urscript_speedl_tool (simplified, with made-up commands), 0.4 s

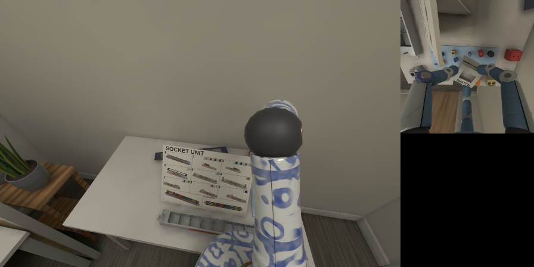R 297 605 443, 0 100 1, 60 0 80, 42, tips 0 -28 146, 26 15 146, -26 14 146. Base. Camera 811, 0 69 73, 100 0 0

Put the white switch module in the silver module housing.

speedl(in_tool([-0.093, -0.244, -0.015, 0.00, 0.00, 1.05]), a=5)
rq_move(206)
set_thumb([0.000, 0.000, 0.000])
set_index([0.000, 0.000, 0.000])
set_middle([0.000, 0.000, 0.000])
set_base([0.000, 0.000, 0.000])
